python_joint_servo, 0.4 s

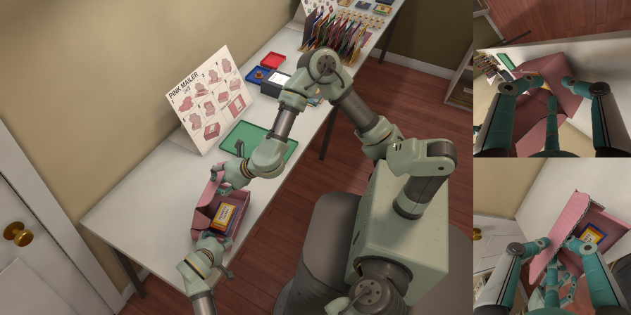R joints 134 8 -128 118 -126 68 95, 532 -34 227, 67 -4 -74, -74 -3 -67, 14, tips 0 -12 147, 13 8 147, -14 8 147. L joints 53 43 -52 106 -109 80 121, 483 87 72, 5 -72 -69, -6 69 -72, 35, tips 0 26 147, 22 -11 146, -23 -13 147. Torso joints 266. Base. Camera 228 570 1105, 24 -62 -75, -93 -36 0
right.servo_j([2.344, 0.131, -2.243, 2.065, -2.201, 1.183, 1.655])
right.gripper.move(0.014)
right.move_thumb(0.000, -0.012, 0.147)
right.move_index(0.013, 0.008, 0.147)
right.move_middle(-0.014, 0.008, 0.147)
left.servo_j([0.919, 0.752, -0.916, 1.849, -1.910, 1.393, 2.110])
left.gripper.move(0.035)
left.move_thumb(0.000, 0.026, 0.147)
left.move_index(0.022, -0.011, 0.146)
left.move_middle(-0.023, -0.013, 0.147)
torso.move(0.266)
base.move(0.000, 0.000, 0.000)

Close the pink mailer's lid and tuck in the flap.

right.servo_j([2.344, 0.131, -2.243, 2.061, -2.198, 1.181, 1.651])
right.gripper.move(0.000)
right.move_thumb(0.000, -0.010, 0.146)
right.move_index(0.005, 0.003, 0.146)
right.move_middle(-0.008, 0.005, 0.147)
left.servo_j([0.908, 0.751, -0.933, 1.850, -1.938, 1.386, 2.108])
left.gripper.move(0.036)
left.move_index(0.024, 0.013, 0.142)
